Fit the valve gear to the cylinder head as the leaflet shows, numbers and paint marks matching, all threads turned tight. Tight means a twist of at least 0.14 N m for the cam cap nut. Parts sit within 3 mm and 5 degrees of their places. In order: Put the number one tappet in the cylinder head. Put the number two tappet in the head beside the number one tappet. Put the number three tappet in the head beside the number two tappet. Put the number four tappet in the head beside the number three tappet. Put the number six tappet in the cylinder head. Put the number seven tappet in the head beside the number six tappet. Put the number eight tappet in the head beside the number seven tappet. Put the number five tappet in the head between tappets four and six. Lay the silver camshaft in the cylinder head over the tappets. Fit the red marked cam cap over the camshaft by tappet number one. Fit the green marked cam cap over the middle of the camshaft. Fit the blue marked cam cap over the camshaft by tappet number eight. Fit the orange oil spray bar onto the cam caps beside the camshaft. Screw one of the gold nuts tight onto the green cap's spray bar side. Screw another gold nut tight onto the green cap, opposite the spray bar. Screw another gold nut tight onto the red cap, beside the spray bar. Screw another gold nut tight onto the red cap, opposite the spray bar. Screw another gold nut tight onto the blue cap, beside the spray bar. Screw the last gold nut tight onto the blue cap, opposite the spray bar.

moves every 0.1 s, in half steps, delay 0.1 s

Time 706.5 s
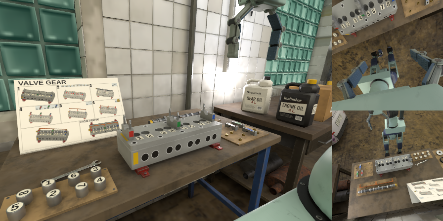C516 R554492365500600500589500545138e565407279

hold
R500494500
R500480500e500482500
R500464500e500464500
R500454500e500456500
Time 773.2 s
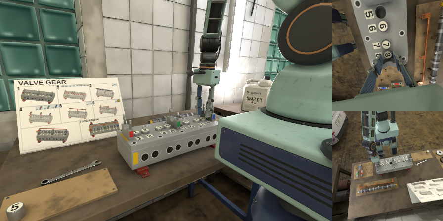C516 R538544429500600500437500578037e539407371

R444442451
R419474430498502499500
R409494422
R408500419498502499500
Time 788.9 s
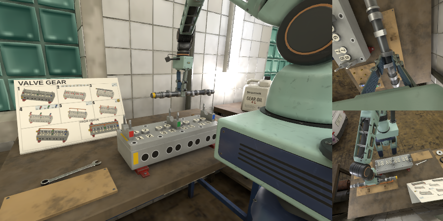C516 R516531470499600499446500584025e529428391

R510464411
R508478406e499446433
R506484407
R499486407
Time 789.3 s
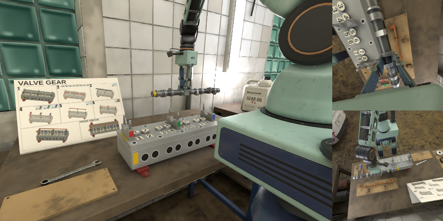C516 R519527451498600500446499584025e531414377

R493486406
R481486410
R473488413
R463488416
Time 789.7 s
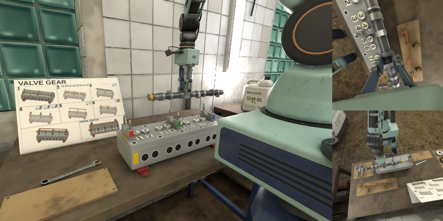C516 R516527432499600500446499584025e533405364

R455488419
R449488425
R443490427
R441490428e487494462
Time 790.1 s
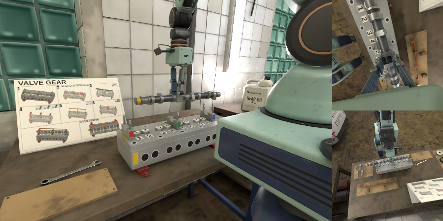C516 R506527415499600500446500584025e535401354

R446496432e483498467
R460518449e478508485
R478538469e472518506
R494540489
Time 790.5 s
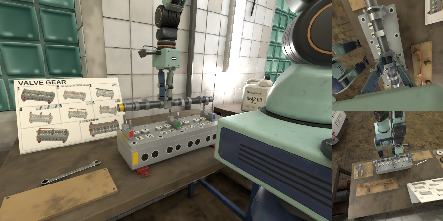C516 R495532402499600499446500584025e532401348

R501530498
R503514499
R503502499
hold
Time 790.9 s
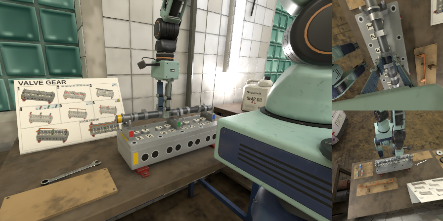C516 R495540401498600499446500584025e527404351

hold
hold
R502492501504500495500
R502496501
R501498498504500495500
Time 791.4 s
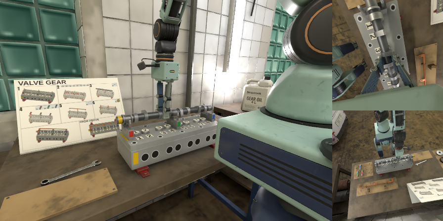C516 R495540401499600500446499584025e526404351

R503500499
R503500499
R502500501
R501498498504500495500
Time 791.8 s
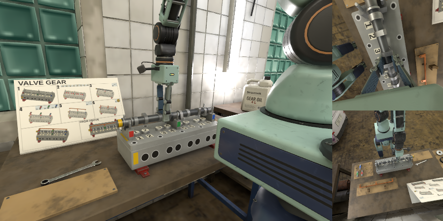C516 R495543401499600500446499584025e525405352

R501498498
R501500498
R502500501
R502498501
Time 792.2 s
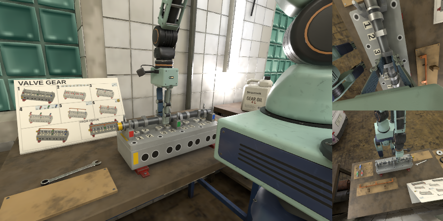C516 R495545401500600501446499584025e523406353

R500500500
R500500500
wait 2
R500488500502500496500
hold
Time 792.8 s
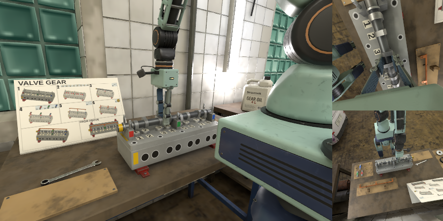C516 R495546401500600501446499584025e523406353

R500490500503500497500
hold
R501488498
R500488500502500496500
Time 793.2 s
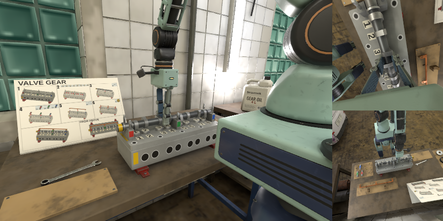C516 R495546401500600501446499584025e523406353

hold
hold
R503500499500500500540
R503500499500500500540
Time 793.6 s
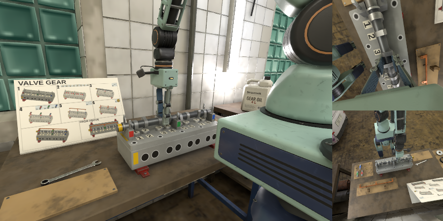C516 R495546401500600501446499584025e523406353

R502498501501500498540
R502498501500500500540
R503498499500500500540
R503502497499500497536
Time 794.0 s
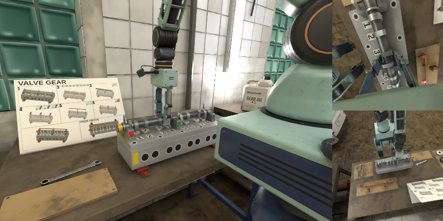C516 R494545401499600501446499584054e523406354

hold
hold
R501500498
hold
hold
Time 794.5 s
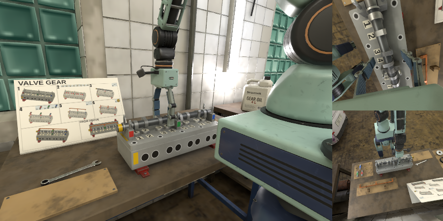C516 R495546401500600501446500584090e523406354

R500482500501500503500
R503462503501500503494
R523438514
R542430528500502500500
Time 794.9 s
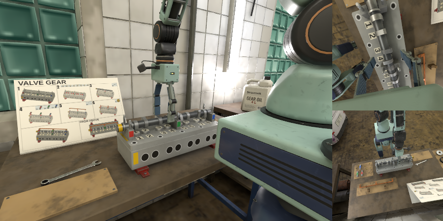C516 R496540401499600501446498584084e526404352

R571454549
R593484564498502499500
R600500571498502499500
R600502571e513508538
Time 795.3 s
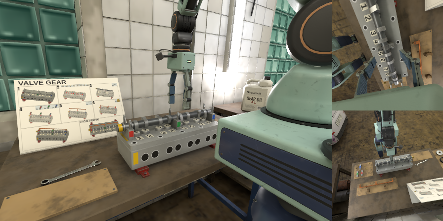C516 R512532413499600501447499585084e536400352

R600502571501504498500
R599500571
R600502571
R602504572500502500500
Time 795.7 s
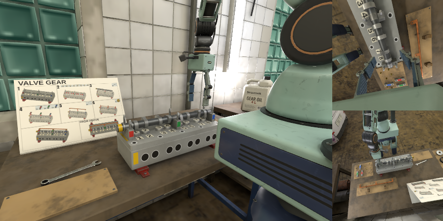C516 R534532429499600500449499586084e540402362

R600510571
R599516569503504499500
R599528569e520538567
R597536568
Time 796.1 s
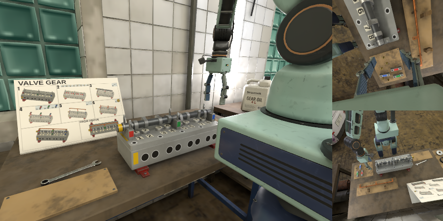C516 R556535444499600500450499587084e545407375

R592546566501502498500
R590554565
R582568559502504501500
R571578553
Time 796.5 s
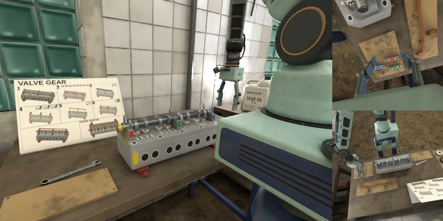C516 R576546458499600499451500587084e552419392

R551582538503502499500e527566556
R531582524e515560543
R513566512e508542527
R504546506
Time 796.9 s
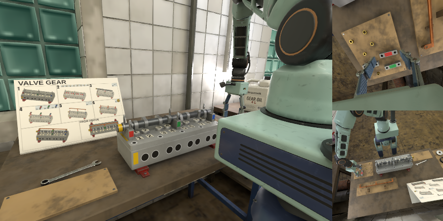C516 R586564465499600499453500588084e560434404

R499526502
R498514499
R500504500
hold
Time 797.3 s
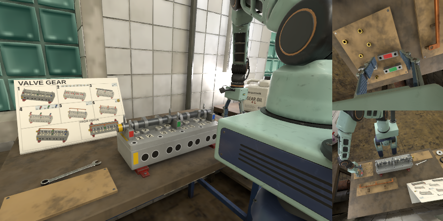C516 R586569466499600500453499588084e561438407

hold
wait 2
R499512502501500498500
R499520502502500496500
R499518502
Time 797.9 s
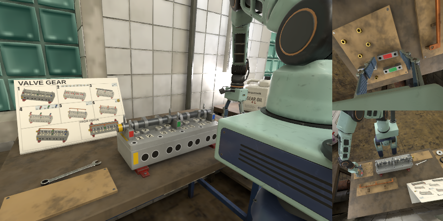C516 R586570466500600501453499588084e560439407

R500510500500500500480
hold
R500502500
hold
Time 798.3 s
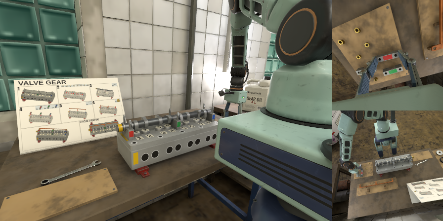C516 R586572466500600501453499588072e560440408

R500498500
R500478500
R496450498500500500490
R487418490
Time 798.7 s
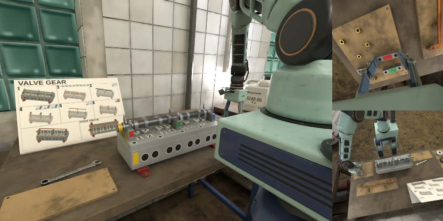C516 R586569466500600501453499588071e560439408

R475398481498498499500e470434453
R458394470
R439404458
R424420447
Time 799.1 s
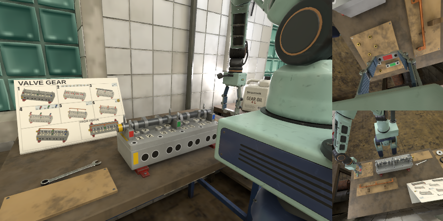C516 R579548461501600502452499588071e555425397

R415436439498498499500
R405448435e459448425
R403458432497498501500e462456428
R401470431e468464431
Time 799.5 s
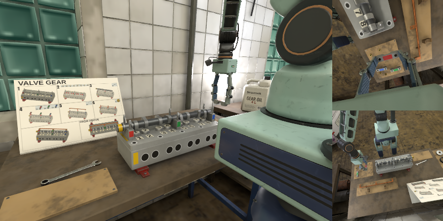C516 R560534448501600502451499587071e547411381

R399480430497498501500
R396488427
R396496427498498499500
R397500430
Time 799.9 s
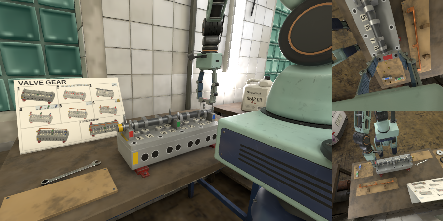C516 R541530435501600501450499587071e541404366

R397502430497498501500
R396502427e476492458
R397500430499498502500e475494460
R397500430e477498462
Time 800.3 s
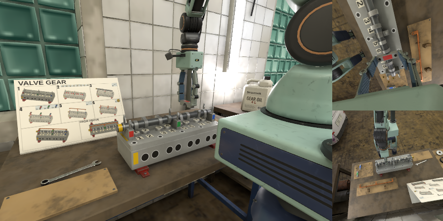C516 R516530417501600501449500586071e536401355

R399502430499498502500
R398502428499496502500
R397500430
R397500430
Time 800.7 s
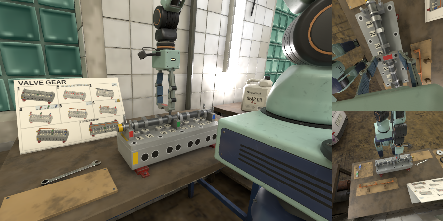C516 R494531401501600501447499585071e531401348

R399502430498498499500
R409502437e461514473
R421502446499498502500e465514475
R441500460
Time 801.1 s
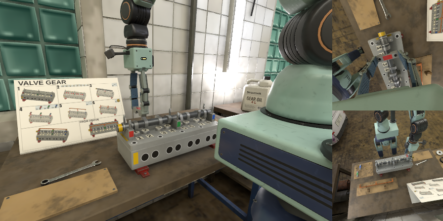C516 R472531387502600501446500584071e523404342

R461500473
R480504485
R492506494
hold
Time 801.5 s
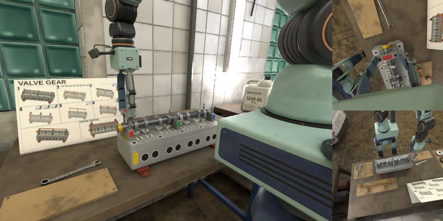C516 R465531382501600501446500584071e519406339

hold
R500500500
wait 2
R500502500
R500506500
R502512501
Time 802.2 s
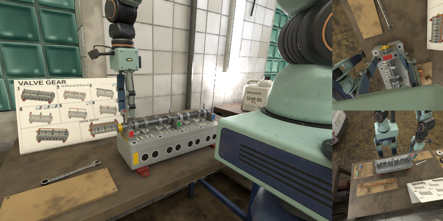C516 R465532382501600501446499584071e518406339

R501514498
R502512501
R502510501
R502510501
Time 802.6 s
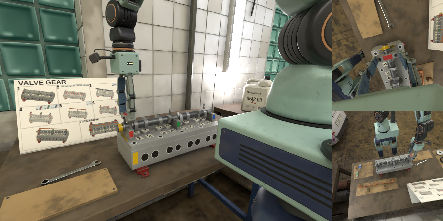C516 R465535382501600501446500584071e517407340

R500510500
R500512500
R500512500
R500510500
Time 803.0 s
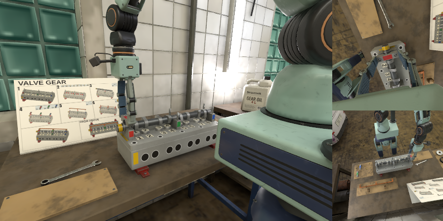C516 R465537382501600501446500584071e516408341

R500510500
R500512500
R500512500
R500508500
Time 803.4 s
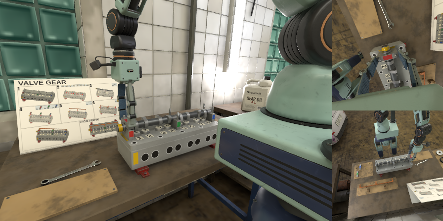C516 R465540382501600501446500584071e515409341

hold
hold
R500500500
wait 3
R500500500500500500513
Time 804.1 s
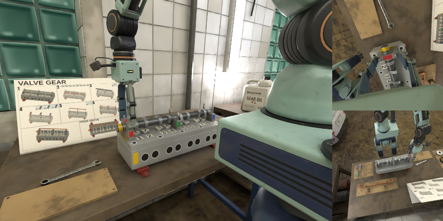C516 R465540382501600501446500584071e514409341

hold
hold
hold
R500498500
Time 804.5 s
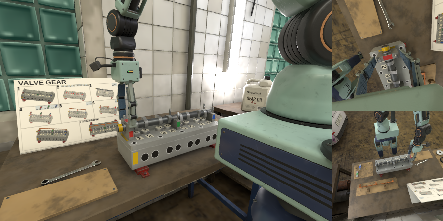C516 R465540382501600501446500584084e514409341

R502480501
R507460505
R534454523
R566460544
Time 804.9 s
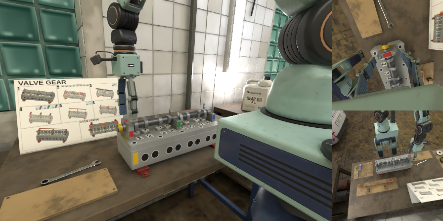C516 R466534383500600501446499584084e517407341

R589474562
R599490569
R601500570498498499500
R603502570e528494527
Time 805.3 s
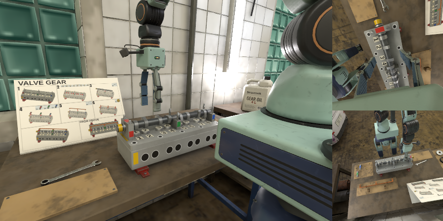C516 R483530394500600501446499584084e528402345

R602500572
R601500570
R604500573
R602500572
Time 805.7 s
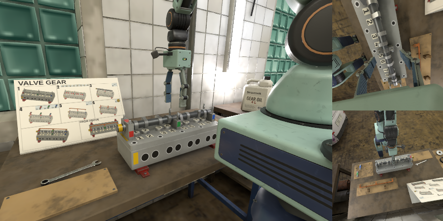C516 R506530410500600500445500584084e534401351

R601500570
R601500570e515510538
R603500570e512512544
R604500573e516516550
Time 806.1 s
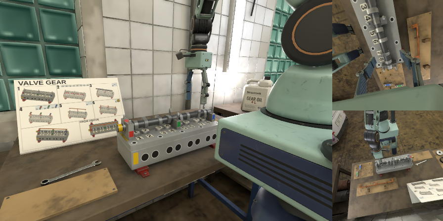C516 R531530427500600500445500584084e539402360

R602506572
R601512570
R601518570
R600524571
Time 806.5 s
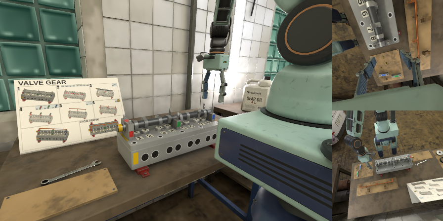C516 R553532443500600499445501584084e544407373

R599532571e529544570
R597536568e532550569
R596540565e541554569
R595544565e547560565
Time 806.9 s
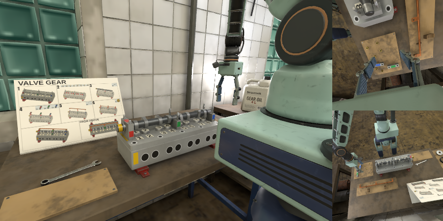C516 R572538456500600499445501583084e551417389

R593554564e551568564
R583564560e551574560
R563574547e542570552
R541580532e529564540
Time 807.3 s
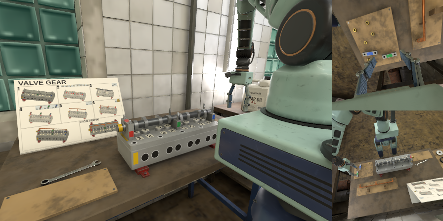C516 R592549470500600499445501584084e562432403

R519568517
R508550507
R501528503
R498516499
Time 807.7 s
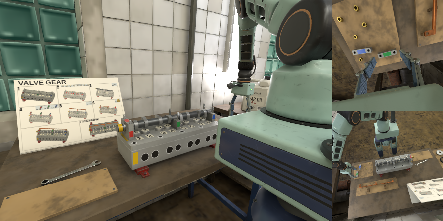C516 R599565474500600499445501584084e567443410

R497508501
hold
hold
hold
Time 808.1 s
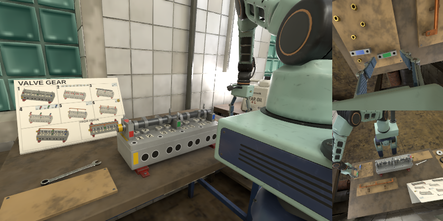C516 R598566474500600500445500584084e567444410

R501512498
R503524497500502500500
R503526497
R500520500
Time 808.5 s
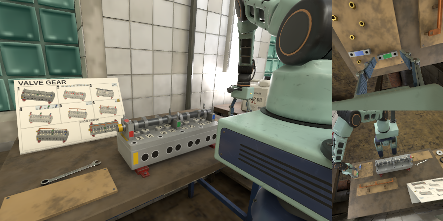C516 R599570474500600500446500584084e568446411

R500512500
R500508500500500500480
hold
R500502500
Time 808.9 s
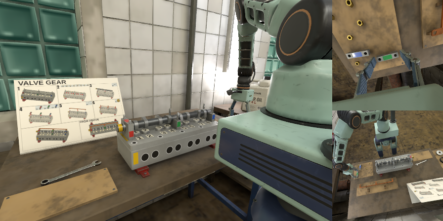C516 R599572474500600500446500584083e568448412

hold
hold
hold
R500496500
R500478500500500500490
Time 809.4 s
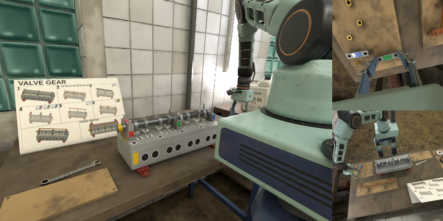C516 R599572474500600500446500584071e568448412

R497452497
R487422490
R475402483e472430463
R456402469e459424453
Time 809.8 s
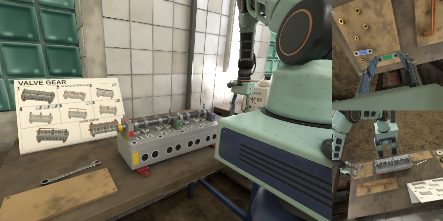C516 R598562473500600500446500584071e567440408

R438412457e456424445
R422428447e451426439
R415442439e450434436
R410454435e453442435
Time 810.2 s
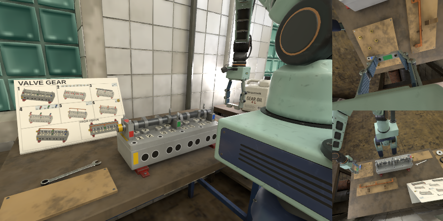C516 R585543465501600501446500584071e558423396

R407460436e458448433
R404464433e461452432
R404470433e465458432
R404476433e471464434
